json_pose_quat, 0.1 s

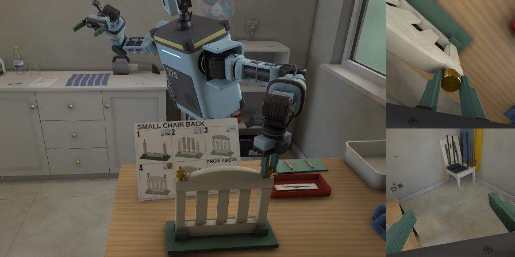R 451 -261 539, 81 51 -29, 55 -83 9, 110. L 232 754 260, 0 1 -100, -100 -2 0, 27. Base. Camera 912 1336 812, -51 -75 -43, -83 55 3
{"right": {"position": [0.451, -0.261, 0.539], "rotation": [0.137, -0.760, -0.258, -0.581], "gripper": 0.110}, "left": {"position": [0.232, 0.754, 0.260], "rotation": [0.003, -0.713, 0.701, 0.005], "gripper": 0.027}, "base": [0.000, 0.000, 0.000]}

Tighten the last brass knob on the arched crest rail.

{"left": {"position": [0.232, 0.753, 0.259], "rotation": [-0.004, -0.512, 0.859, 0.005], "gripper": 0.016}}
